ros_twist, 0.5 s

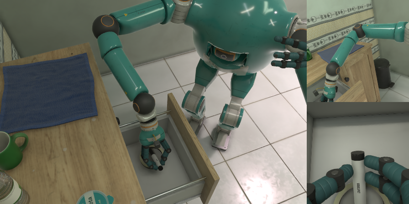R 638 -78 649, 35 39 -85, 73 -69 -1, 12, tips 0 -14 146, 12 15 147, -12 15 146. L 362 155 1044, 7 -99 -9, -96 -4 -27, 126, tips 0 75 145, 12 -74 147, -12 -74 147. Camera 1016 92 1524, -56 -27 -78, -43 90 -1

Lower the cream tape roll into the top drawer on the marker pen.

right_twist: {linear: {x: 0.007, y: 0.008, z: 0.026}, angular: {x: -0.03, y: 0.02, z: 0.00}}
right_gripper: {position: 0.000}
right_thumb: {thumb_x: 0.000, thumb_y: 0.000, thumb_z: 0.000}
right_index: {index_x: 0.000, index_y: 0.000, index_z: 0.000}
right_middle: {middle_x: 0.000, middle_y: 0.000, middle_z: 0.000}
left_twist: {linear: {x: 0.000, y: 0.000, z: 0.000}, angular: {x: 0.00, y: 0.00, z: 0.00}}
left_gripper: {position: 0.126}
left_thumb: {thumb_x: 0.000, thumb_y: 0.000, thumb_z: 0.000}
left_index: {index_x: 0.000, index_y: 0.000, index_z: 0.000}
left_middle: {middle_x: 0.000, middle_y: 0.000, middle_z: 0.000}
